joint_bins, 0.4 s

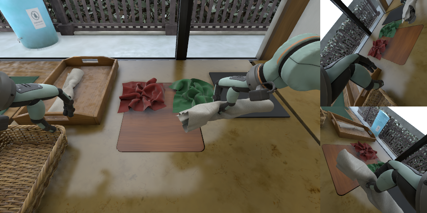R joints 100 80 -67 115 104 -65 58, 570 -155 137, -8 15 -99, 90 44 0, 0, tips 13 28 104, 17 41 105, 2 40 105. L joints 76 89 -29 132 110 -92 74, 495 220 173, 0 0 -100, -94 33 0, 34, tips 13 -16 104, 18 -63 105, 3 -62 105. Torso joints 93. Base. Head 0 24. Camera 270 0 436, 71 0 -70, 0 -100 0

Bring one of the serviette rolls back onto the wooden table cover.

145 95 113 145 88 100 228 0 128 128 128 128 128 128 128 128 128 128 128 128 128 128 128 128 106 128 128 128 128 128 128 128 128 128 128 128 128 128 128 128
